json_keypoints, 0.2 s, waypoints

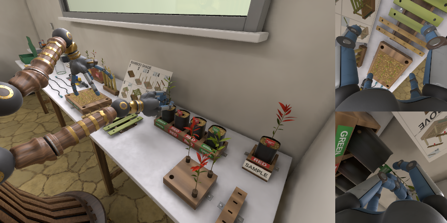R 727 -216 150, 97 -14 -20, 20 -2 98, 0, tips 0 35 115, 19 0 179, 0 -7 140, -20 0 179. L 519 205 188, 32 -3 -95, -31 -95 -8, 195, tips 0 110 179, 110 0 179, 0 -110 179, -110 0 179. Base. Camera 150 -721 561, 64 56 -53, 67 -74 2
{"right": {"points": [610.7, -199.7, 174.4, 725.0, -216.0, 140.3, 729.1, -216.4, 159.9], "thumb": [0.0, 34.6, 115.1], "index": [19.5, 0.0, 179.0], "middle": [-0.2, -7.1, 139.7], "ring": [-20.0, 0.2, 178.9]}, "left": {"points": [480.0, 208.0, 301.3, 485.6, 102.5, 179.5, 552.3, 306.7, 196.2], "thumb": [0.0, 109.7, 178.8], "index": [109.8, 0.0, 178.8], "middle": [0.0, -109.8, 178.8], "ring": [-109.8, 0.0, 178.8]}, "base": [0.0, 0.0, 0.000]}

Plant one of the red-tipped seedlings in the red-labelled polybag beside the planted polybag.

{"right": {"points": [601.0, -198.4, 177.7, 715.3, -214.7, 143.4, 719.4, -215.1, 163.0], "thumb": [0.0, 33.8, 120.3], "index": [19.2, 0.0, 179.0], "middle": [-0.2, -15.2, 127.6], "ring": [-19.7, 0.2, 178.9]}, "left": {"points": [480.1, 207.8, 301.0, 485.8, 102.2, 179.2, 552.4, 306.4, 196.0]}, "base": [0.0, 0.1, 0.000]}
